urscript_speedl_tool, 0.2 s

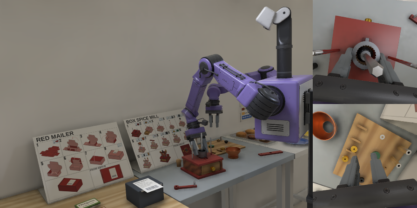R 325 406 1710, -5 99 -12, -92 0 38, 26. L 197 470 1415, 18 91 -36, -90 0 -44, 51. Base. Camera 568, -1 15 99, 100 7 0

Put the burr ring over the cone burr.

speedl(in_tool([0.000, 0.000, 0.000, 0.00, 0.00, 0.00]), a=5) # right
rq_move(183) # right
speedl(in_tool([-0.004, -0.001, 0.011, 0.00, 0.00, 0.00]), a=5) # left
rq_move(143) # left
set_base([0.000, 0.000, 0.00])
